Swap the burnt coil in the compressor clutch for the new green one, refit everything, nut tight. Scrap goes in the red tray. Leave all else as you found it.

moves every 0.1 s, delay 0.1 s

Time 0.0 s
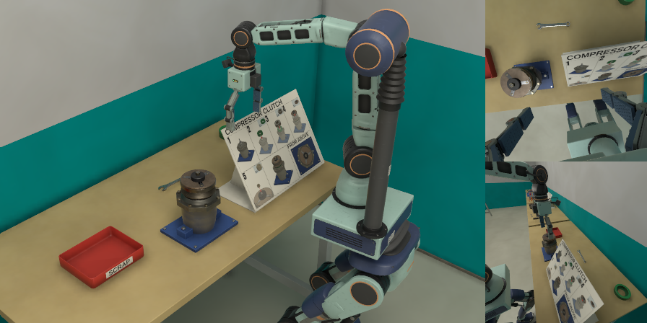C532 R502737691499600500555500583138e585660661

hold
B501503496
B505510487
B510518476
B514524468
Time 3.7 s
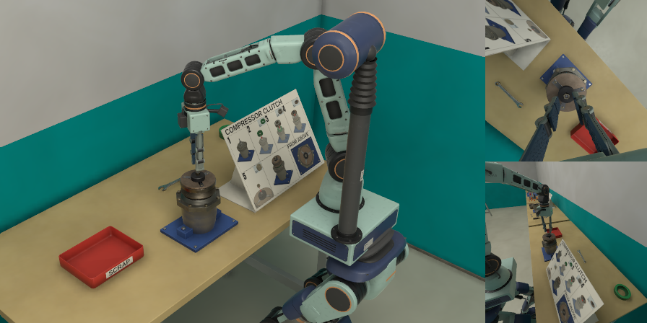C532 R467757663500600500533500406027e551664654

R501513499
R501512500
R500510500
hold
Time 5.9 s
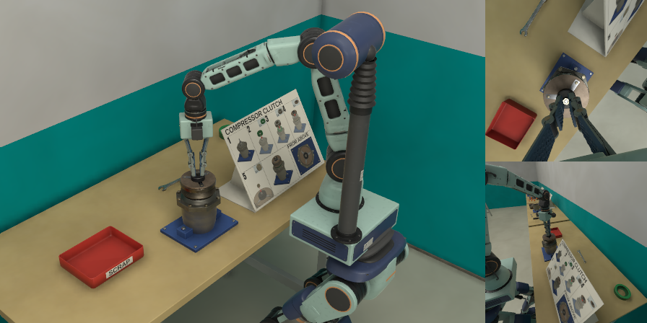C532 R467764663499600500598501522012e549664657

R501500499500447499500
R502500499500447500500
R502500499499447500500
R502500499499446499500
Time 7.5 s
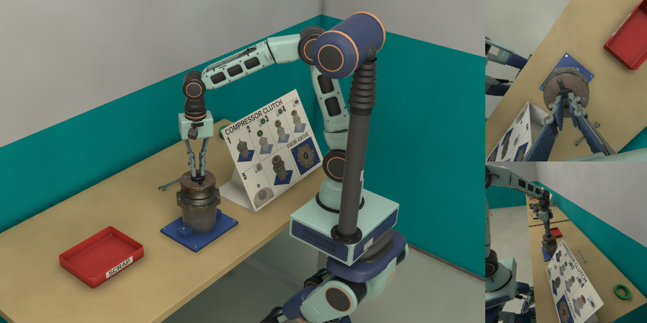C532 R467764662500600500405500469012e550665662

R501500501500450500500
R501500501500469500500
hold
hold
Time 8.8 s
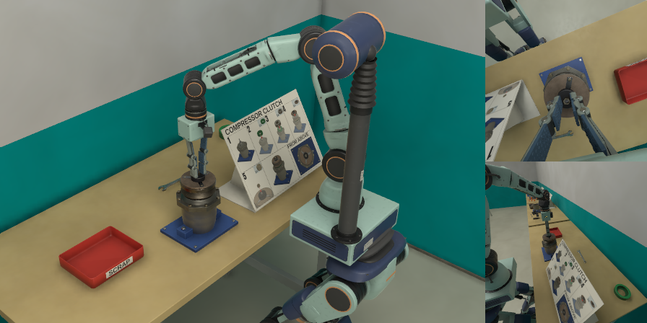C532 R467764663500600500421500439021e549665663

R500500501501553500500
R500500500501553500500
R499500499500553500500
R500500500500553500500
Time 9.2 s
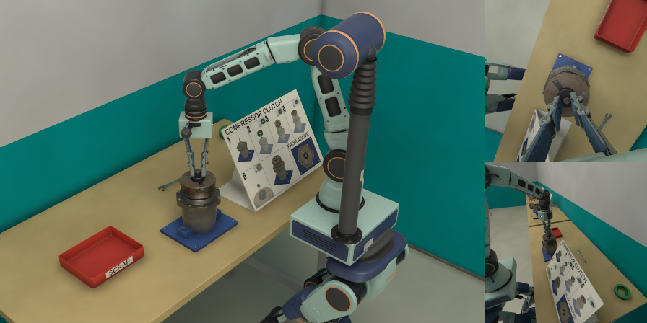C532 R467764663500600500401500514021e550665661

R500500501500553499500
R500500500500553499500
R500500500501553500500
R500500500501553500500
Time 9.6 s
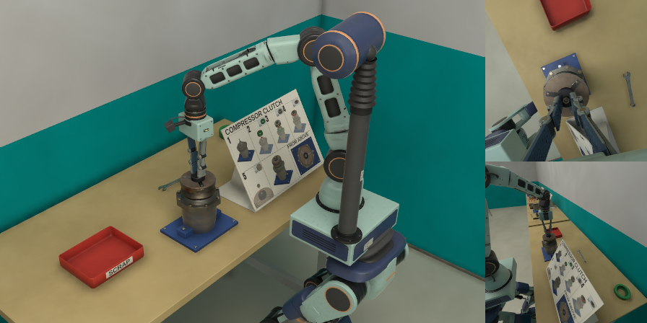C532 R467764663500600500442500581021e549665660

R500500500500553500500
R500500500500554500500
R500500500500553500500
R500500500500552499500
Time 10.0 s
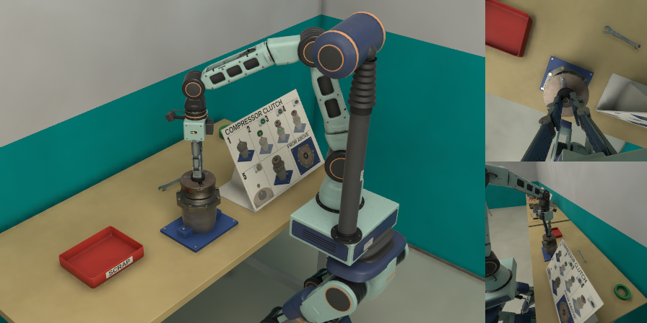C532 R467764663500600500519500598021e549664658

R500500500500553499500
R500500500501553500500
R500500500501553500500
R500500500501553500500
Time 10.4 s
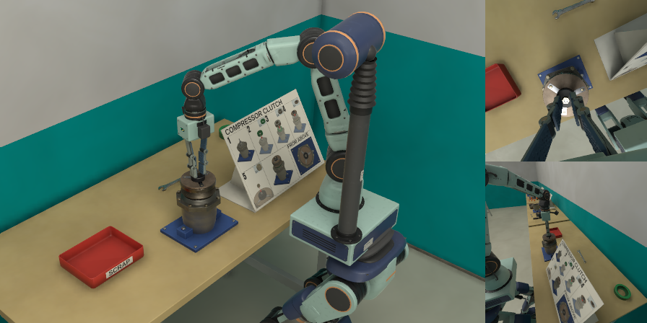C532 R467764663500600500583500555021e549664657

R500500500500553500500
R501500500500554500500
R500500500500553500500
R500500500501553500500
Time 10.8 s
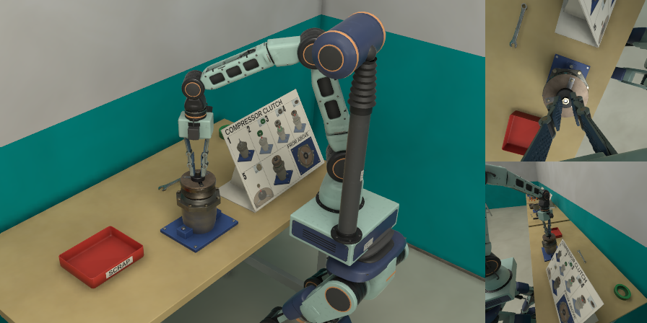C532 R467764663500600500597500478021e549664656

R500500500501553500500
R500500500500553500500
R500500500500540500500
R500500500500519500500
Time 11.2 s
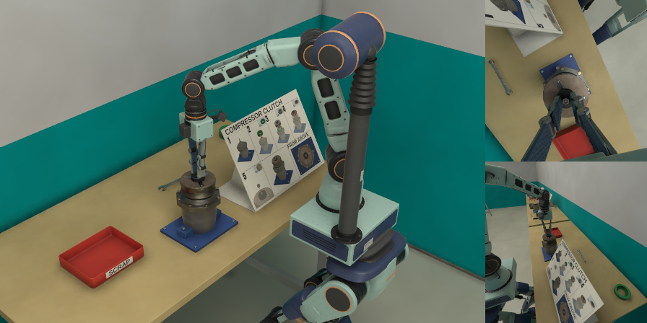C532 R467764663500600500551500414021e549664654

R500500500500505500500
hold
R500500500500500500487
hold
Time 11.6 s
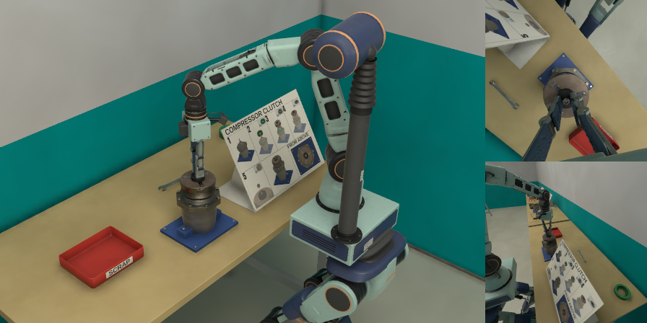C532 R467764663500600500536500407021e549664654

hold
hold
hold
R500500500500500500495
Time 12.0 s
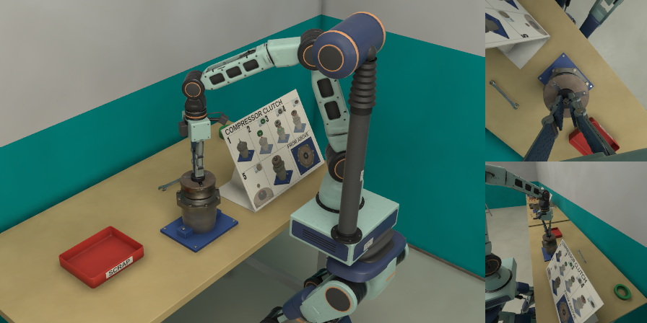C532 R467764663500600500536500407012e549664654

R500500500500488500500
R500500500500466500500
R500500500500452500500
R500500499499448500500
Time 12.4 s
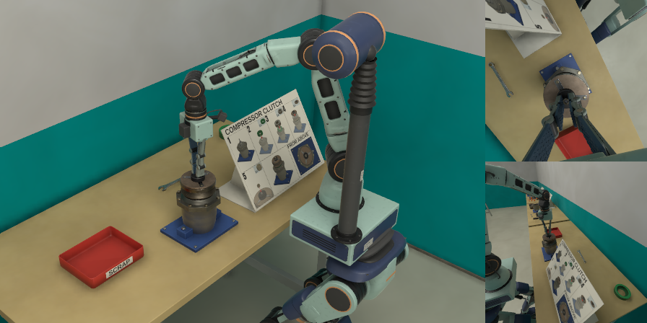C532 R467764663500600500564500423012e549664654

R500500499499447500500
R500500499500447500500
R501500499500447500500
R501500499499447500500
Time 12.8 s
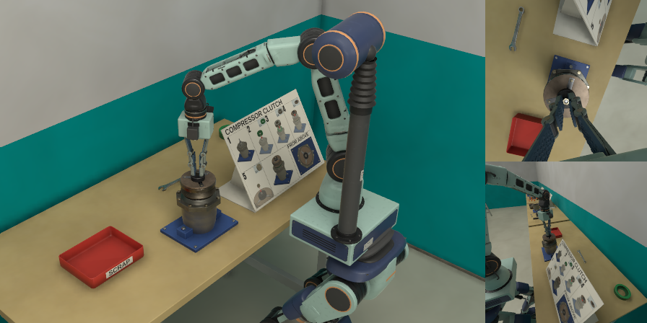C532 R467764663499600500600501493012e549664656

R501500499499447499500
R501500499499446499500
R502500499500447500500
R502500499500447500500
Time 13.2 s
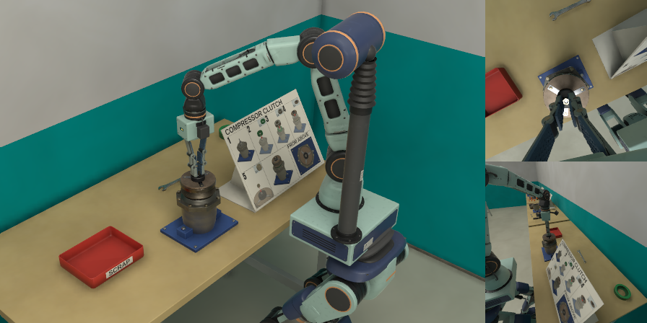C532 R467764663500600500574500568012e549664657

R502500499499448499500
R502500499499447499500
R502500500499447500500
R502500500500447500500
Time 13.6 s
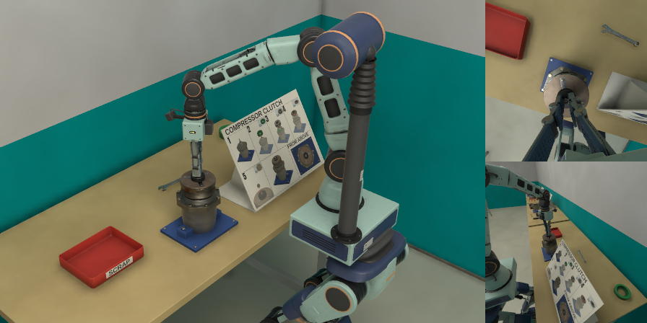C532 R466764663499600500503500600012e549664659

R502500500500447499500
R502500500500447499500
R502500500500447500500
R502500501499447500500
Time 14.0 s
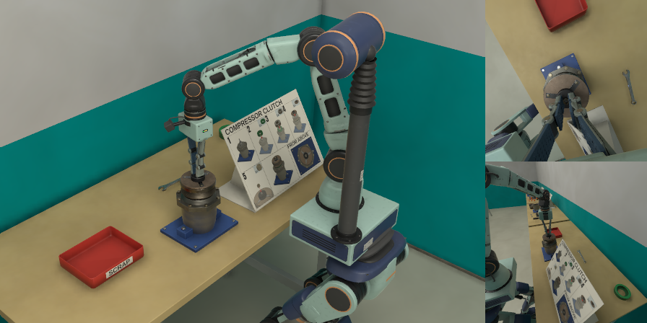C532 R467763662500600500430500571012e549665660

R502499501499447500500
R502499501500447500500
R501499501500447500500
R501499501500448500500
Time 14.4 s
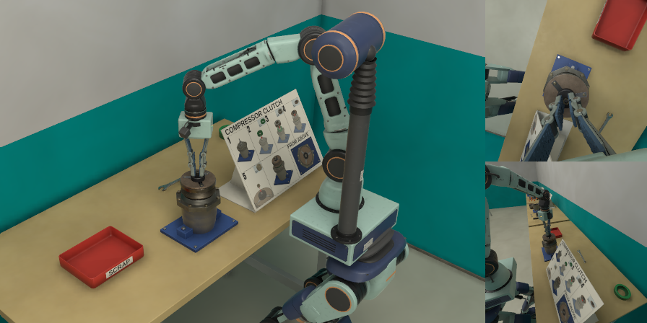C532 R467763662500600500400500499012e550665662

R501499501500447500500
R501499501500447500500e500500501
R501499501500459500500
R500500501500481500500
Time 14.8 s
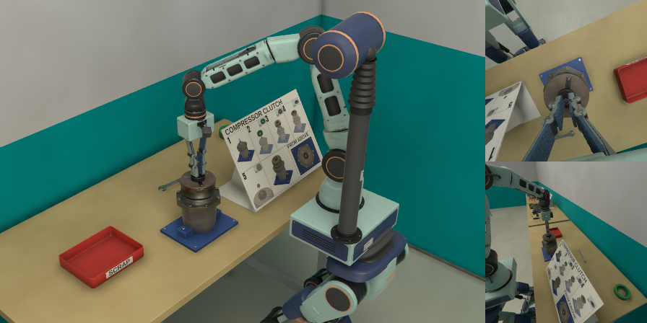C532 R467763662500600500430500428012e549665664

hold
hold
R500500500500500500510
R500500500500500500507
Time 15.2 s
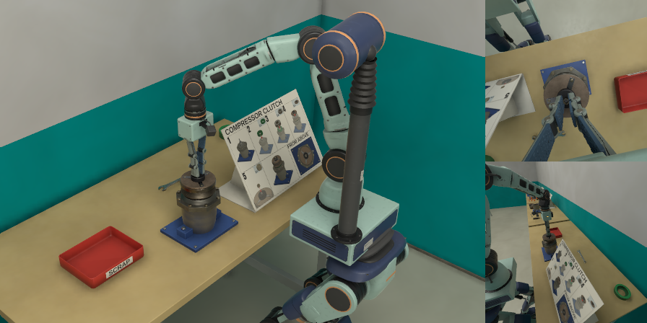C532 R467763662500600500437500422012e549665664

hold
R500500500
R500500500500504500500
R500500500500522500500
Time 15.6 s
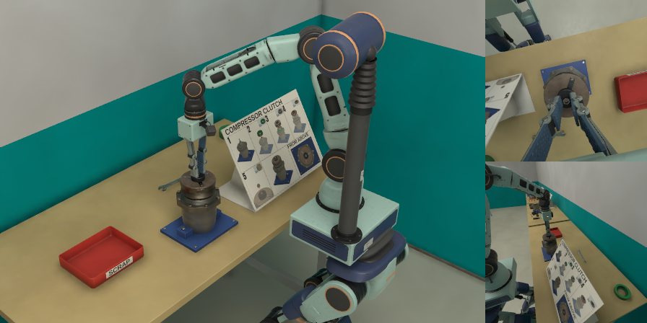C532 R467763663500600500437500423020e549665664

R500500500500542500500
R500500500501551500500
R500500500501553500500
R500500499500553500500
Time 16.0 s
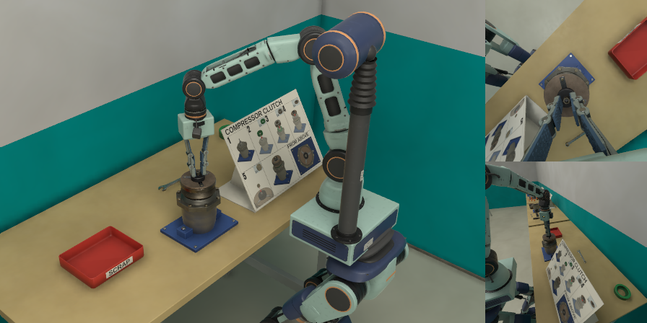C532 R467763663500600500403500474020e549665663

R500500500500553500500
R500500500500553499500
R500500500500553499500
R500500500501552499500
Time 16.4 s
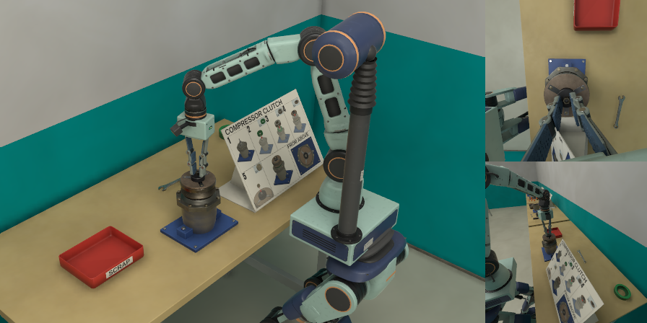C532 R467763663500600500415500552020e549664661

R500500500501553500500
R500500500501553500500
R501500500500553500500
R500500500500553500500
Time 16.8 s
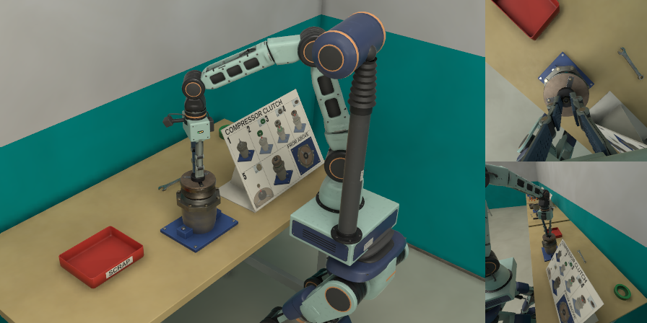C532 R467763663500600500478500598020e549664659

R500500500500553500500
R500500500500554500500
R500500500500553499500
R500499500501553499500
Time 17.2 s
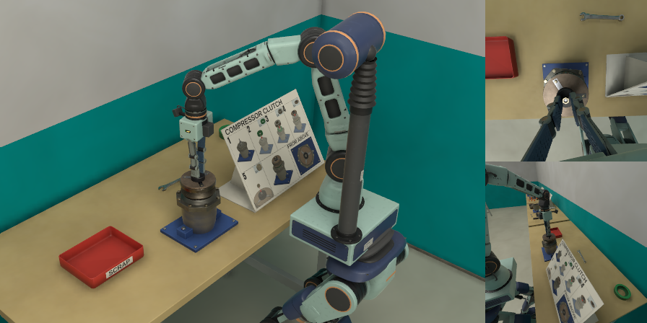C532 R467763663500600500555500583020e549664658

R500500500501553500500
R500500500501553500500
R500500500500553500500
R500500500500553500500
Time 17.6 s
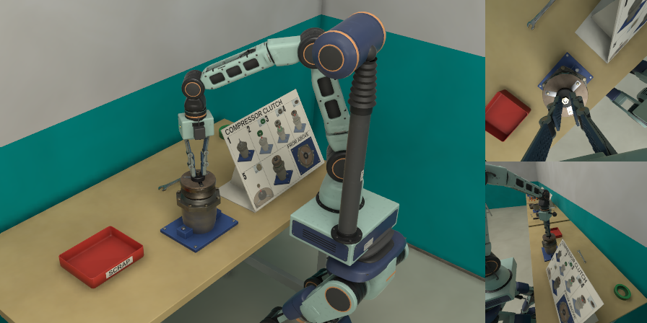C532 R467763663500600500598500518020e549664656

R500500500500552500500
R500500500501553500500
R500500500501553500500
R500500500500553500500
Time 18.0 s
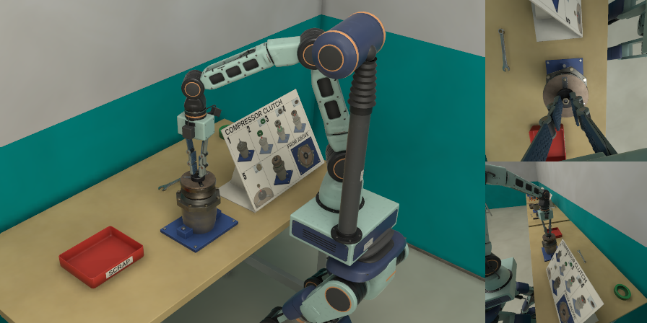C532 R467763663500600500581500442020e549664655

R500500501500550500500
R500500500501531500500
hold
R500500500500501500500
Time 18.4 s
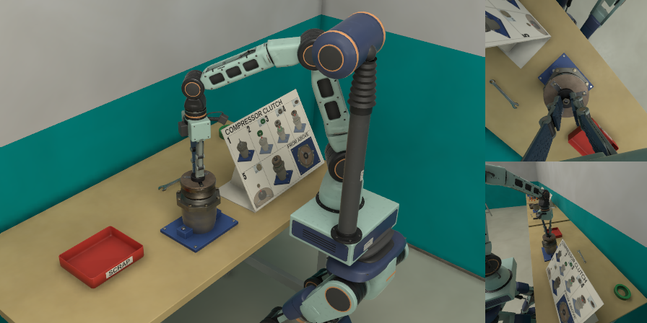C532 R467763663500600500536500407020e549664654

R500500500500500500488
R500500500
hold
hold
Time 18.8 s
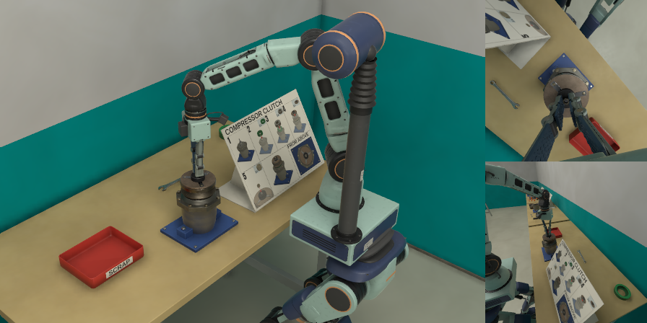C532 R467763663500600500536501407013e549664654

hold
R500500500499500500495
R500500500499496500500
R500500500500477500500
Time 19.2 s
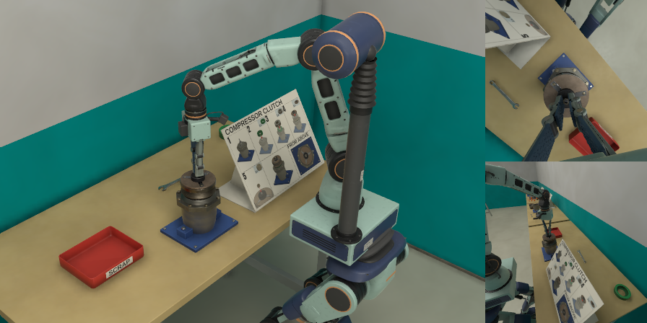C532 R467763663500600500536500407012e549664654

R500500500500458500500
R500500500500449500500
R500500499500447500500
R500500499499447500500
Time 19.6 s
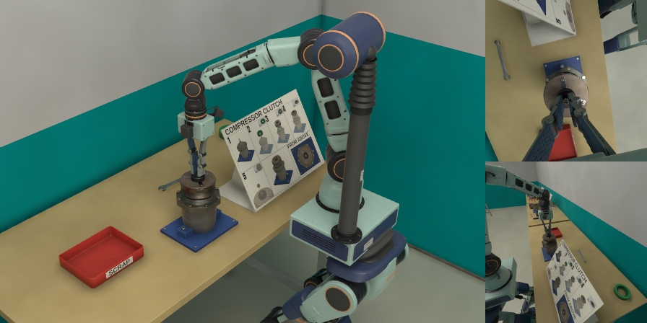C532 R467763663500600500584501446012e549664655

R501500499499447500500
R501500499499447500500
R501500499499447500500
R501500499500447499500
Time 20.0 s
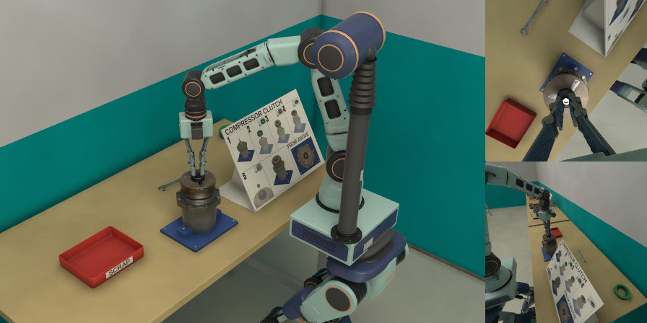C532 R467763663499600500597501523012e549664656

R501500499500447500500
R502500499499447500500
R502500499499447499500
R502500499500447499500
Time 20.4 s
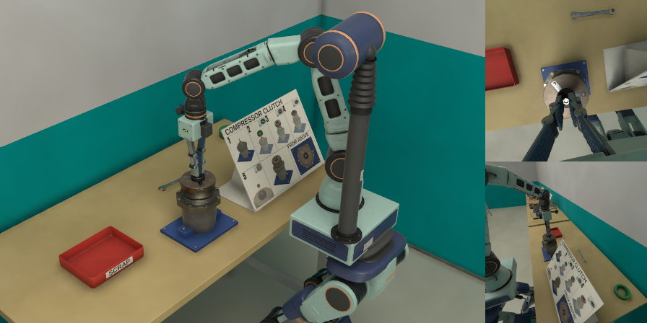C532 R467763663499600500551500586012e550664658

R502500499500447500500
R502500500499446500500
R502500500499447499500
R502500500500448499500
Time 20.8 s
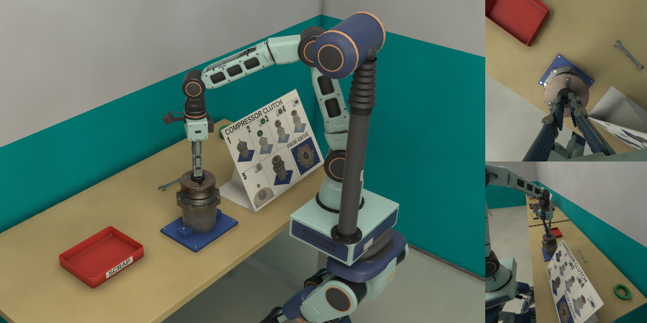C532 R467763663499600500473500596012e550664659

R502500500500447500500
R502500500500447500500
R502500501500447500500
R502500501500447500500
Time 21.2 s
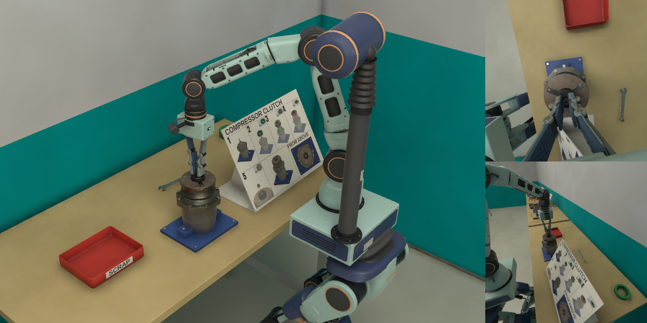C532 R467763662499600500412499547012e550664661

R501500501500447500500
R501500501500448500500
R501500501500447500500
R501500501500447500500
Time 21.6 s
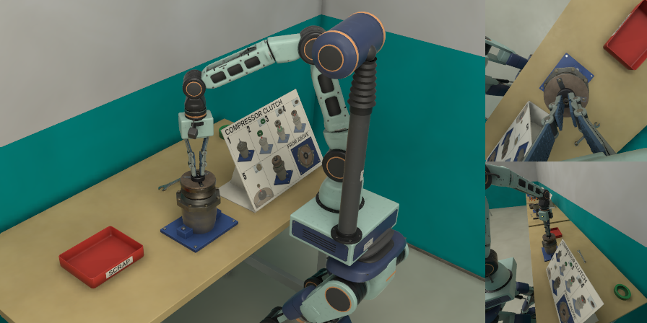C532 R467763662500600500405500469012e550665663

R501500501500451500500
R501500501500470500500
R500500500500489500500
hold
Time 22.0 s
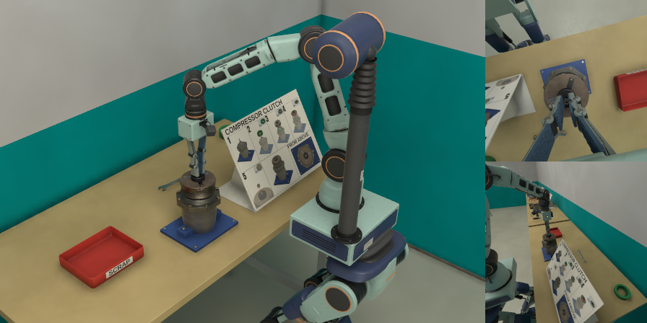C532 R467763662500600500437500422012e550665664

hold
R500500500500500500510
R500500501500500500507
hold
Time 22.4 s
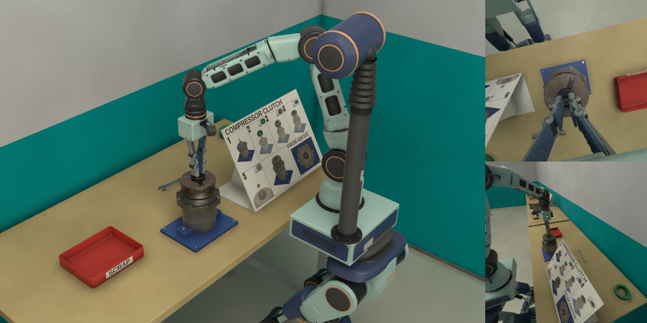C532 R467763663500600500438500422017e550665664

R500500500
R500500499500504500500
R500500499500523500500
R500500500500542500500
